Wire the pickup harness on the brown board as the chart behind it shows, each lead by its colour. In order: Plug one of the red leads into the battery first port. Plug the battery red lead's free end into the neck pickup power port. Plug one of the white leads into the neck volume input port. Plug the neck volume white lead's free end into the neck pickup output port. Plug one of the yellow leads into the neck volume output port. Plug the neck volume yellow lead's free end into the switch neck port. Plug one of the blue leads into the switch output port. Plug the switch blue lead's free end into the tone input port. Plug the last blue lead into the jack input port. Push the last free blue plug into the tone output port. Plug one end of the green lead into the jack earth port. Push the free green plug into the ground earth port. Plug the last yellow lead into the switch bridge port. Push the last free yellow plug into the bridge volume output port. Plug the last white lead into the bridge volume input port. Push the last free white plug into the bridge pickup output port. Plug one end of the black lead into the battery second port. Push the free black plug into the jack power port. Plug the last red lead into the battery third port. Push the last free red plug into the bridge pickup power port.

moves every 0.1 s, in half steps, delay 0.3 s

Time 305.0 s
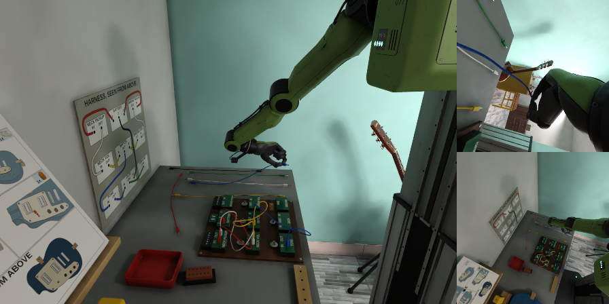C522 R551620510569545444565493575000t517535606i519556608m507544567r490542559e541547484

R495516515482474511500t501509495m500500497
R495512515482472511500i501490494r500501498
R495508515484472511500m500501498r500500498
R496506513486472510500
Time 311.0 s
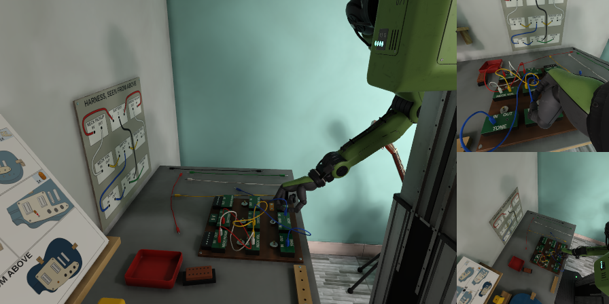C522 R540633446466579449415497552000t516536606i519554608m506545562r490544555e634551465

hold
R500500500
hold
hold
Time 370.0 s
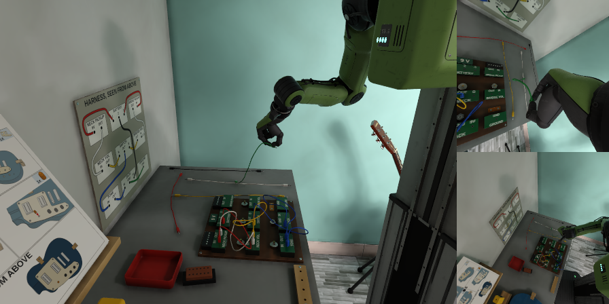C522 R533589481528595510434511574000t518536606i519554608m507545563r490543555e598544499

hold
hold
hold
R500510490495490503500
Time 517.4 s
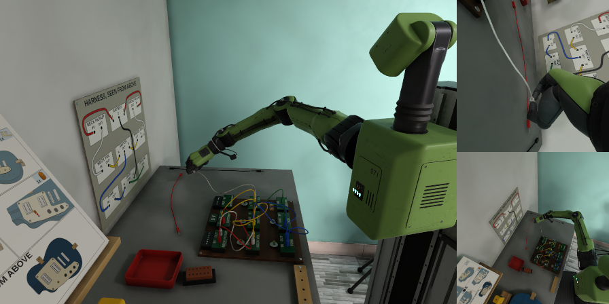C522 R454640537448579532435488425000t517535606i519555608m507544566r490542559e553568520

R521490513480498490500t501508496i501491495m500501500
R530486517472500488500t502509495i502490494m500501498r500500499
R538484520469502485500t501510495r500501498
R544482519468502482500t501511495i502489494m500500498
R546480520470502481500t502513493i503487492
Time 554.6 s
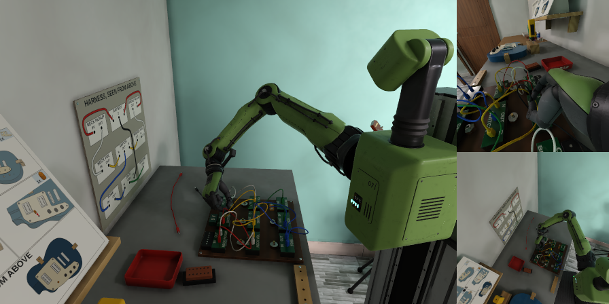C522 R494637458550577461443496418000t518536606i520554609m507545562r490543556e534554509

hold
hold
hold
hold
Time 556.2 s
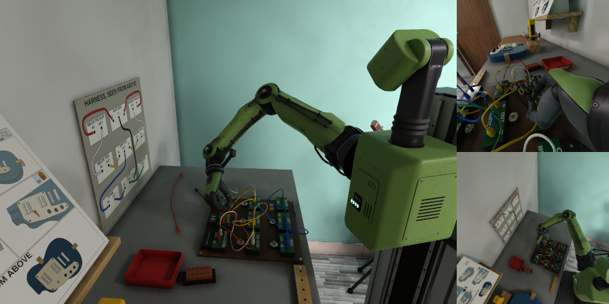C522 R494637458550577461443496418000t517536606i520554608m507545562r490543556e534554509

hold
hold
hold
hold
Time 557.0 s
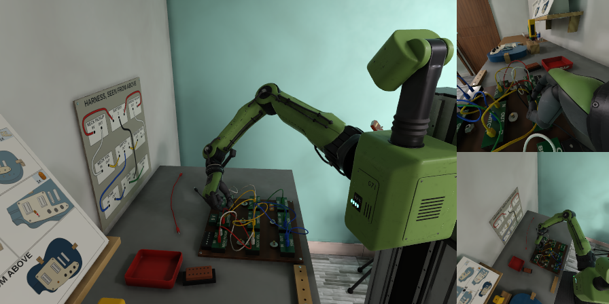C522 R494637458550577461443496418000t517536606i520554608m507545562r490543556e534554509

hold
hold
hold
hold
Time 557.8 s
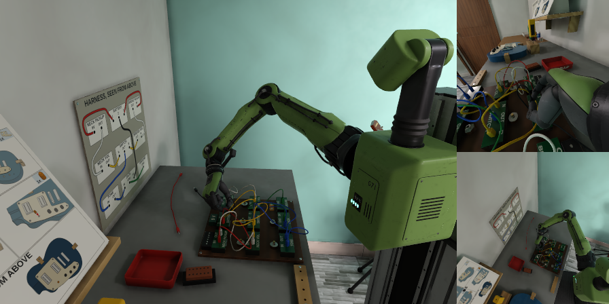C522 R494637458550577461443496418000t517536606i520554608m507545562r490543556e534554509

R490498499502506501500
R481498501501514502500
R479498502501518502500
R480502503500520500500
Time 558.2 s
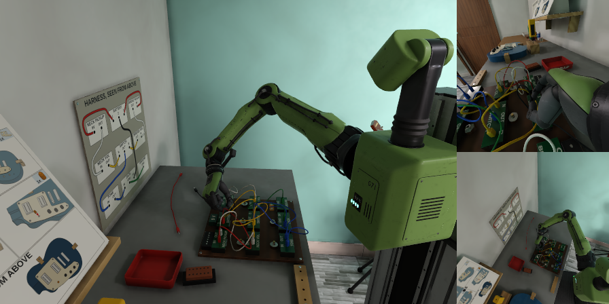C522 R494637458550577461443496418000t517536606i520554608m507545562r490543556e534554509

R487508500500516500500
R496512499500510500500
R504510499500502500500
R511506499500494500500
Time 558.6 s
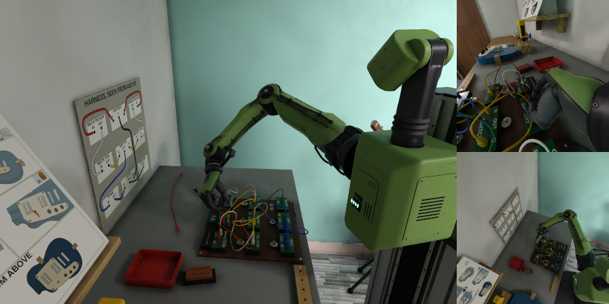C522 R489637458545578456433496426000t517536606i520554608m507545562r490543556e536555510

R515502498502486501500
R520500497502480501500
R521498498500478500500
R521498498500480500500
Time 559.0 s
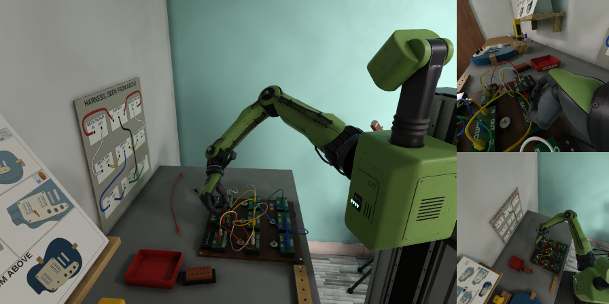C522 R490639458544578455432496427000t517536606i520554608m507545562r490543556e537557511

R513498500500486500500
R502496499
R492490498500504500500
R487488496500510500500
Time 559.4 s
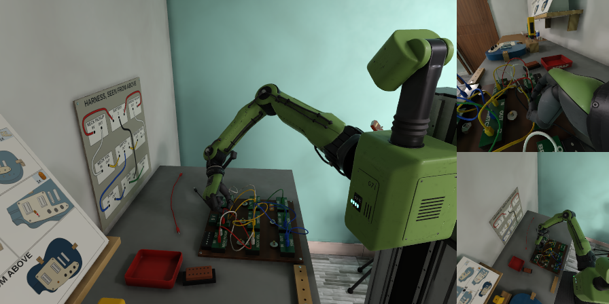C522 R495639458550578463444496418000t517535606i520554609m507545562r490543556e533555508

R484490497500514500500
R486496498500514500500
R492498498500510500500
hold
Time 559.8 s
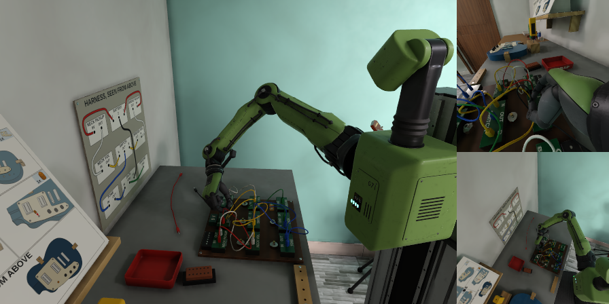C522 R493637457549578462443496418000t517535606i520554609m507545562r490543556e533554508

hold
R500500500
hold
hold
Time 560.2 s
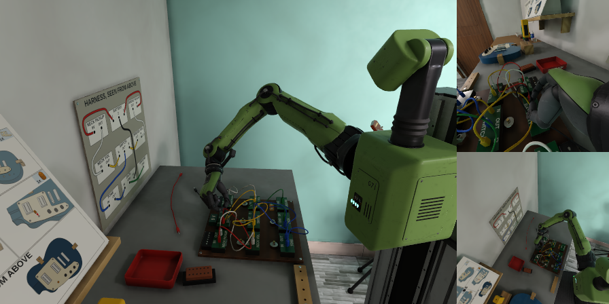C522 R491636457547578459437497422000t517535606i520554609m507545562r490543556e535554509

R500504500500504500500
R500510500500508500500
R500510500500508500500
R500508500500506500500
R500508500500504500500
R502510501500504500500
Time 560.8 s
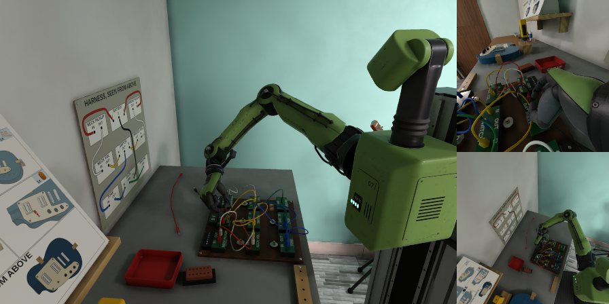C522 R491638457546578457435496424000t517535606i520554609m507545562r490543556e536555510

R500510500500504500500
R500508500500504500500t502512494i501488493m500500501
Rt502514492i501487491
R500504500500502500500t502517491i502485489
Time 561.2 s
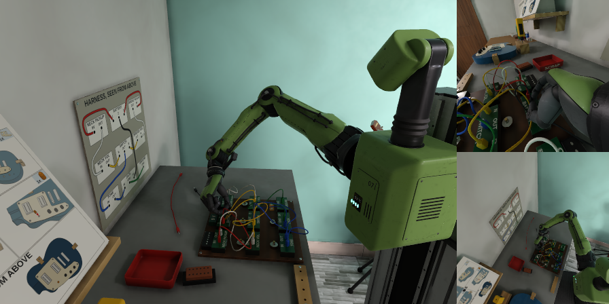C522 R491640457544578455432496427000t517535606i520554609m507545562r490543556e537557511

Rt502519489i504483487
R500502500t503520488i504481486
Rt503522486i504479484
Ri504480485
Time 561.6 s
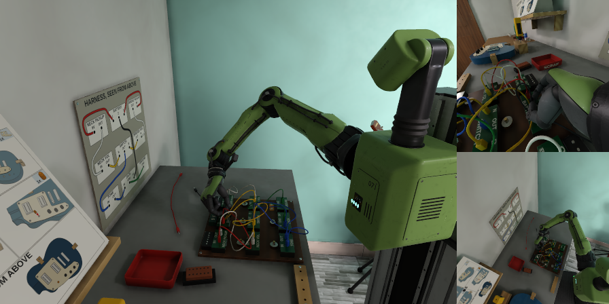C522 R491640457543578454430496428000t518535606i519554609m507545563r490543556e537558511

R500504500500502500500t502517490i503484488m500500499r500501499
R500506500500504500500t501513493i502487491
R500506500
R500506500500502500500t502515492i503485490
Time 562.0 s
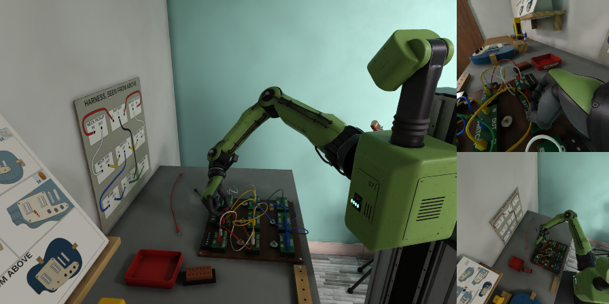C522 R491641457543578454430496429000t517535606i519554609m507545563r490543556e537558512

Rt502517490i502484488
Rt502519489i503482487m500500501
Rt503521487i505480485r500499501
Rt503522486i505479484
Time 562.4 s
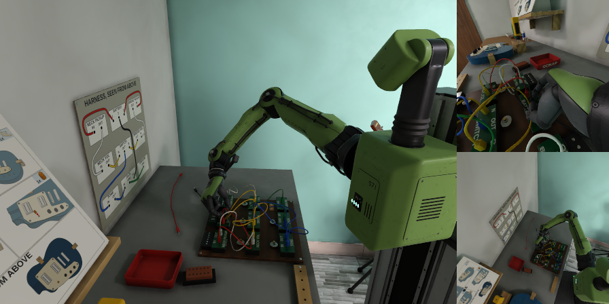C522 R491641457542578453429496430000t518535606i520554609m507545562r490544555e538558512

hold
R501508498500502500500
R501510498500504500500
R502514501500506500500
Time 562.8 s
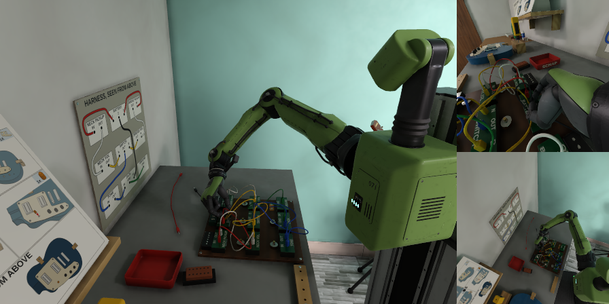C522 R491641457542578453429496430000t518535606i519554609m507545563r490543556e538558512

R502518499500506500500
R502518499500506500500
R502518499
hold
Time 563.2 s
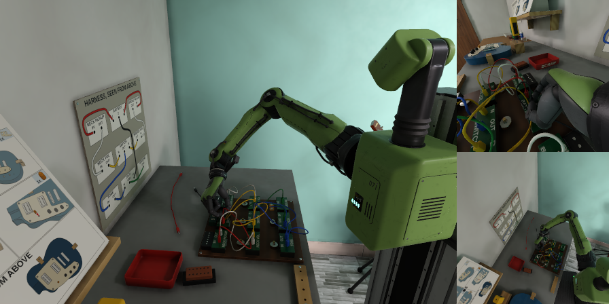C522 R491642457540578452427496432000t520535606i519554608m507545563r490543556e538559512

R502512499501502498500
hold
hold
R502504499500500500500
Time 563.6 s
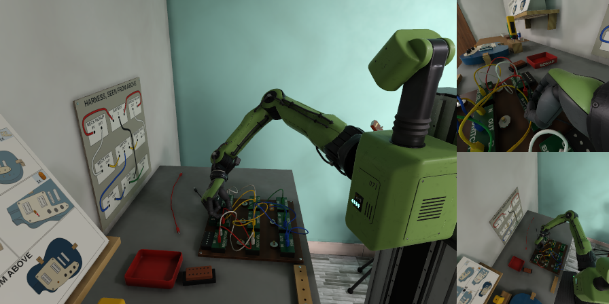C522 R491644457539578451425496434000t521534606i519554608m507545563r490543556e539560513

R500502500i505481486
Rt499517490i503487490m500499503r500499502
R500502500t497506496i501499496m499498507r500498506
Rt496497500i499508499m499499506r500498507
Rt496496501i499510500m500500508r500499506
Rt496496501i498510501m500500505r500499505
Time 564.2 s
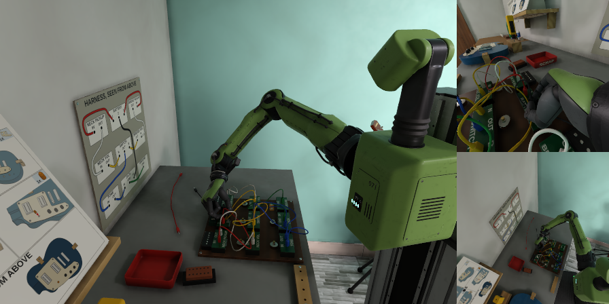C522 R491644457539578451425496434000t521534607i519554608m507544564r490542557e539560513

Rt496497501i499504501
Rt496497500i500500501m500500502
Rt495497500m500500501
Ri500499500
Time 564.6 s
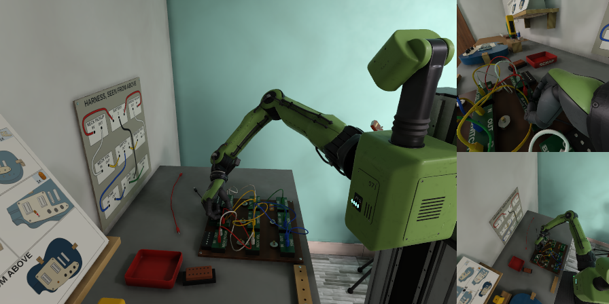C522 R490644457539578451425497434006t520532606i518563607m506543573r490540565e539560513

hold
Rt496498501
Rt496498502
R501502502500498500500
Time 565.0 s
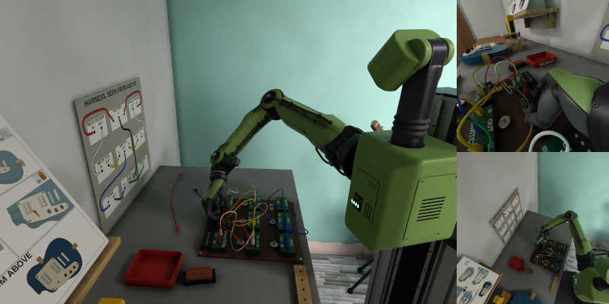C522 R490644457539578451425497434007t518531605i518563608m506543574r490540566e539560513

R502498501503492503500
R505496497505482504500
R507494498507478504500
R507492498507476504500t498498501
R507492498507478504500
R505494497506482502500t501499500
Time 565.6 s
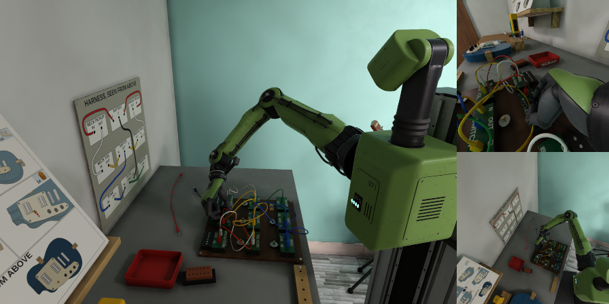C522 R491643457541580456429497429007t516531606i518563608m506543574r490540566e537558511

R502496499t503501500
Rt503502499
hold
hold
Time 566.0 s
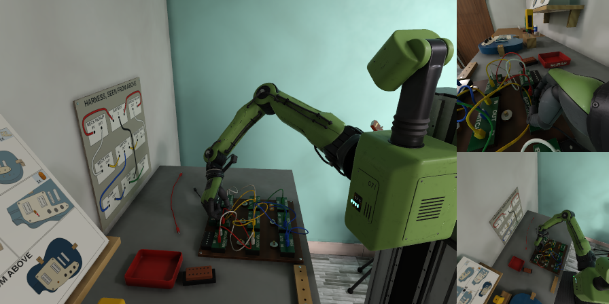C522 R492642456546583468442500418009t515529607i518563608m506543574r490540566e531553506

hold
hold
Rt501504500i501495500
hold
Rt500503500i500495500
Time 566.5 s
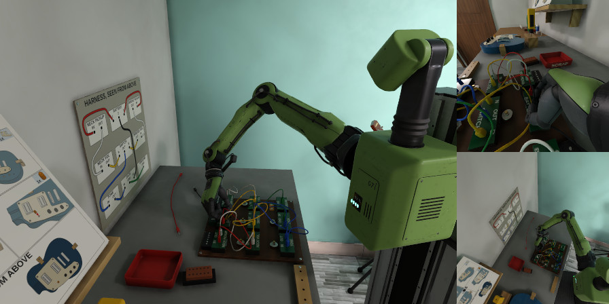C522 R492642457546583468442500418007t517531606i518563608m506543574r490540566e531553506

Rt500502500i501495500
Ri501495500
Rt500498499i500499499
Rt501506496i501493495m500500499r500501498
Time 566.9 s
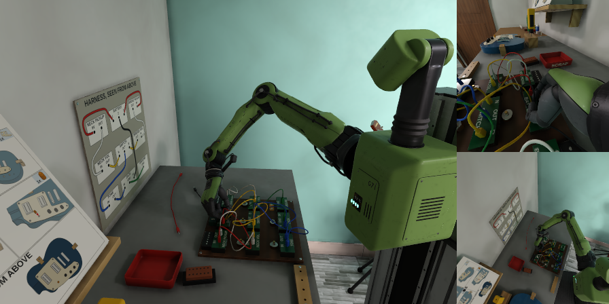C522 R492642457546583468442500418001t518534607i518558608m506543574r490540566e531553506

Rt502514491i503486490m500500497r500500497
Rt502520488i504482487r500500497
Rt502518489m500500497r500500497
Rt502519488i504480486m500500497r500500497
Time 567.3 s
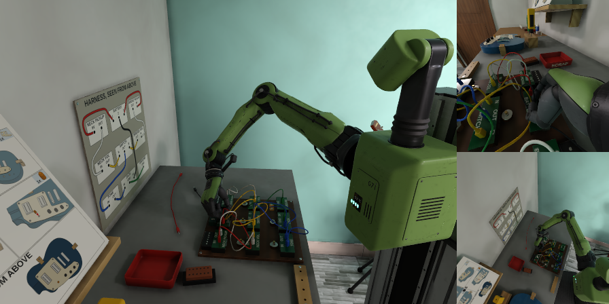C522 R492642456546583468442500418000t518535605i519556608m506543574r490540565e531553506

Rm500500497r500500497
Ri504480486m500500497r500500497
Rt503519488m500500497r500501497
hold
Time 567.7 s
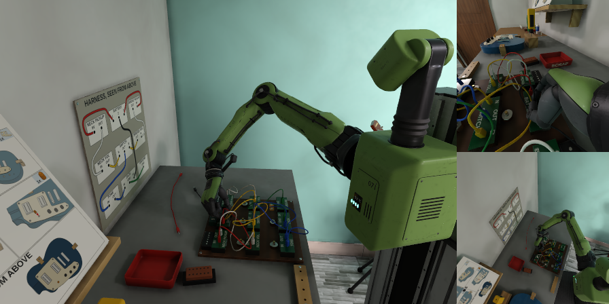C522 R492642456546583468442500418000t518536605i519556608m506543569r490540561e531553507

Ri504480485m500500497r500501498
hold
hold
R500502500m500501498r500501499
R499504502500502500500
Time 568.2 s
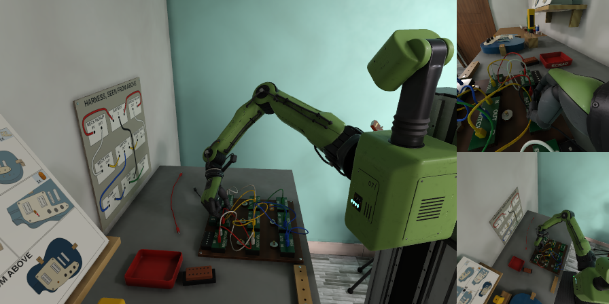C522 R492642456546583468442500418000t517536606i519556609m506543565r490541557e531553507

R498506499500506500500
R497508497500508500500
R498508499
R500508500
R503508503500498500500
R505508506500494500500
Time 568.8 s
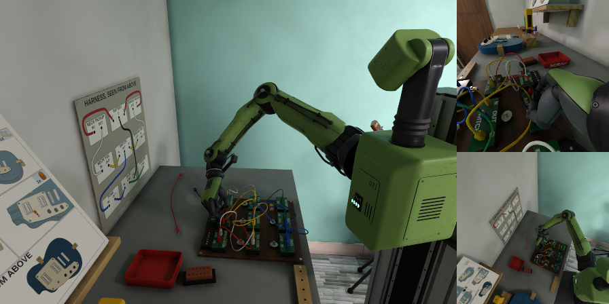C522 R492642456544583466439500420000t518536605i519555608m506544563r490542556e532553507

R505508506
hold
R501508502500502500500
R499510502500506500500
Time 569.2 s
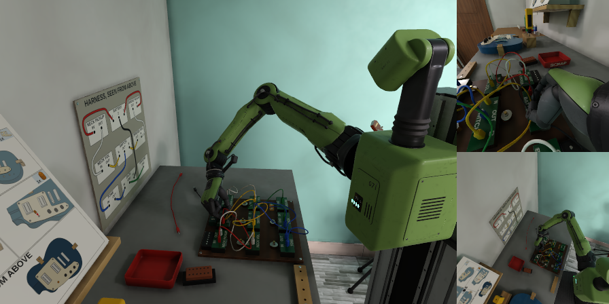C522 R492642457545583467441500419000t519536606i519555608m506544563r490542556e532554507

R502510501501504498500
hold
R501510502500502500500
R499510504500504500500
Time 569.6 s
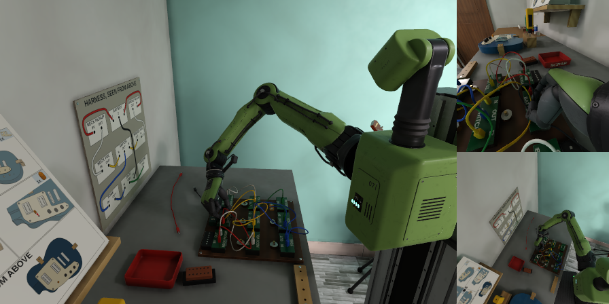C522 R492643456544583466440499420000t519536605i519555608m506544563r490542556e532554507

R499512502
R501514502500504500500
R501516502
R501516502501504498500
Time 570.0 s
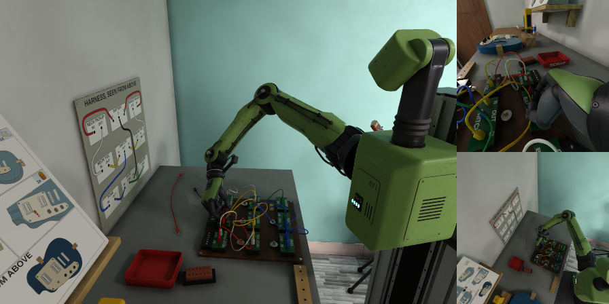C522 R492643456544583466439500421000t519535605i519555608m506544563r490542556e532554508

hold
hold
hold
hold
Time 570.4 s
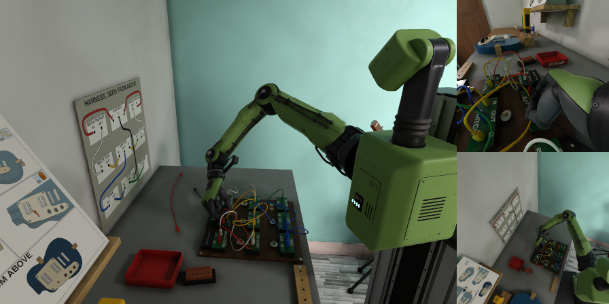C522 R492643456543583465437500422000t520535605i519555607m506544563r490542556e533554508

R500508500t500511495i502490494
R500504500500500500500t501500500i500499500
R500504500t500498500i500501500
R500502500t499499500
R498494501t499498500i500502500
R492486506500500500500t500497500i500503500
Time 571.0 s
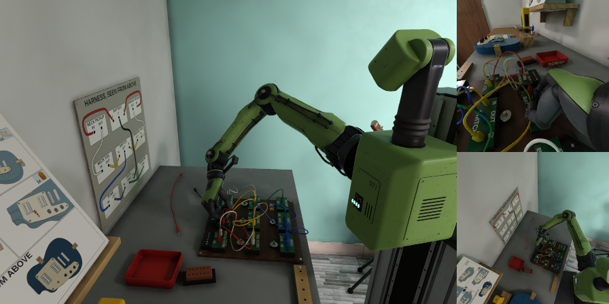C522 R492643457543583465437499422000t521535605i519555607m506544563r490542556e533555508

R484478512t499493501i499508500m500499504r500499504
R478472517499500498500t498495501m500498507r500498506
R470462523500500500500t498499500m500499509r500498506
R462454529t498502500r500499505
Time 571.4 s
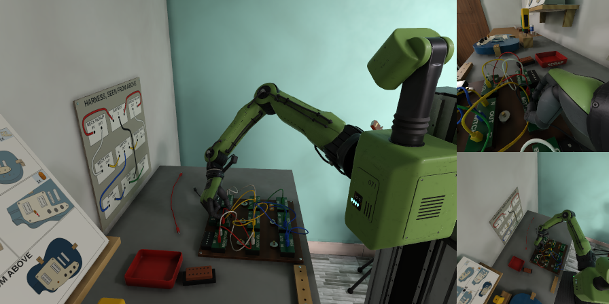C522 R491642457543583465437499422004t520532605i519557607m506544563r490542556e533554508

R456442535504500501500t499502500m500501504r500500504
R453430538506500502500
R456422535505500504500
R467424528503500503500m500500501r500500501
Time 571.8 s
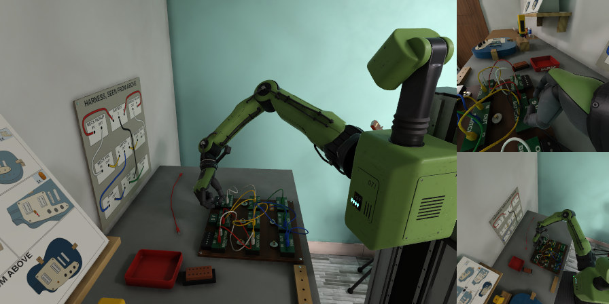C522 R484634462543583465437499422010t518528606i518564607m506543572r490540563e532551507

R483454516
R494486505
hold
R500502500500500500500
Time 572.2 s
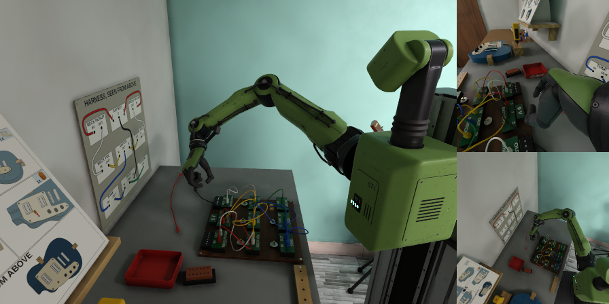C522 R475618470541585468437501422009t518529606i518564607m506543574r490540566e532545503

hold
hold
R500498500e498494499
R500492500e498488499
R501482498e498480499
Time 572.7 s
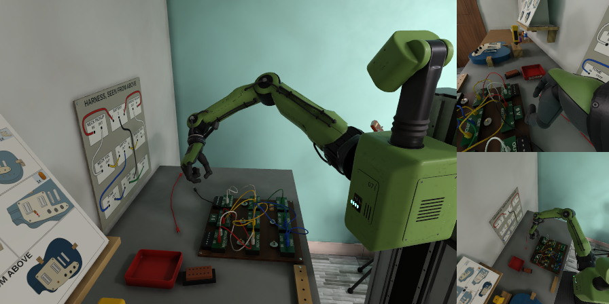C522 R474616471541585468437501422009t518529606i518564607m506543574r490540566e532544503

R501472498e500472500
R500464500e500464500
R500456500e500458500
R501450498e501454498
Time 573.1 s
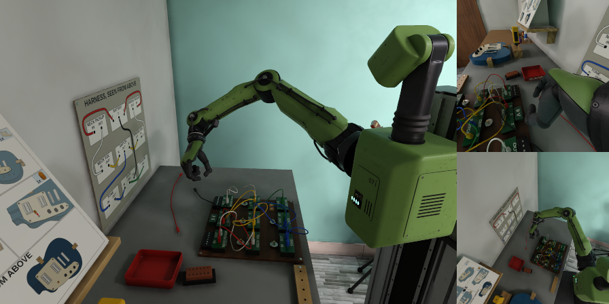C522 R474613471541585468437501422009t518529606i518564607m506543574r490540566e531542503

R501448498e501454498
R500454500e500456500
R500456500e500458500
R500458500e500458500
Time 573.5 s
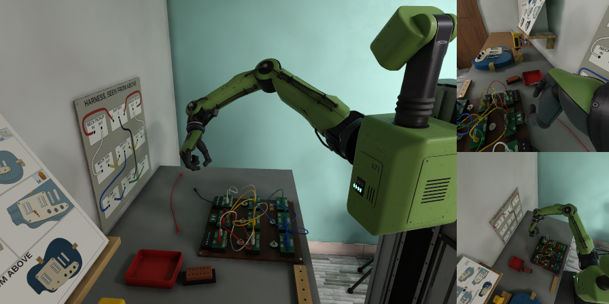C522 R474603471541585468437501422009t518529606i518564607m506543574r490540566e532533503

R502458501e500458500
R502456499e498458499
R501456498e498456499
R500456500e498456499
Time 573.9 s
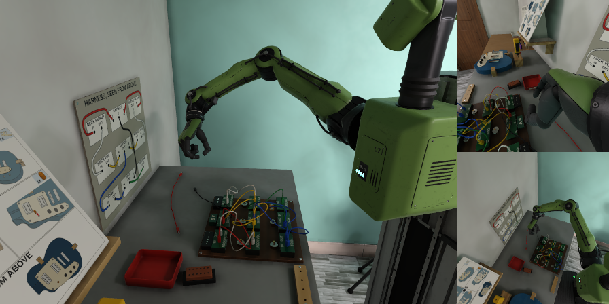C522 R474593471541585468437501422009t518529606i518564607m506543574r490540566e532523503

R500456500e498456499
R500456500e500456500
R502454499e500456500
R502454499e500456500
